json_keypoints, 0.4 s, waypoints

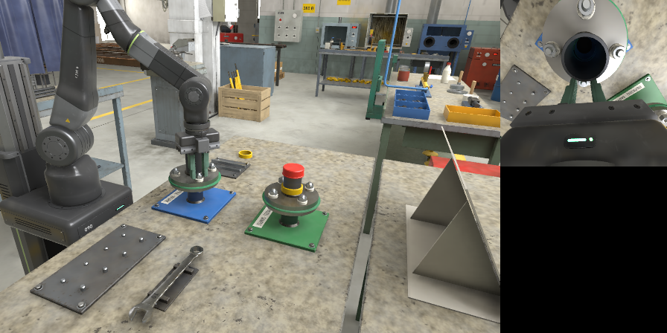R 453 88 123, 0 0 -100, 62 79 0, 25. Base. Camera 910 -653 523, -35 85 -40, 92 39 3
{"arm": {"points": [453.8, 87.6, 243.5, 439.6, 70.1, 123.5, 467.4, 105.6, 123.5]}, "base": [0.0, 0.0, 0.000]}

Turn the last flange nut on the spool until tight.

{"arm": {"points": [453.7, 88.2, 243.4, 450.9, 78.8, 123.4, 456.5, 98.1, 123.5]}, "base": [-0.1, 0.1, 0.000]}
